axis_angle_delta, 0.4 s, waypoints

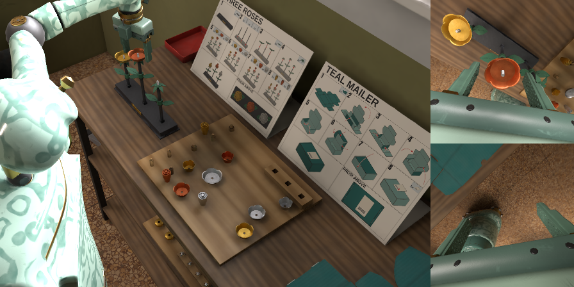R 521 -355 226, 0 0 -100, 0 -100 0, 110. L 283 672 225, 1 1 -100, 73 -69 1, 73. Base. Camera 312 -566 1127, 11 67 -73, 99 -17 -1

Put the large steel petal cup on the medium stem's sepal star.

right position: 0.1 0.0 -0.1; rotation: -0.96 -0.26 0.06 0.1
left position: 0.3 -0.4 1.8; rotation: -0.13 0.99 -0.04 0.9
base: 0.0 0.0 0.0
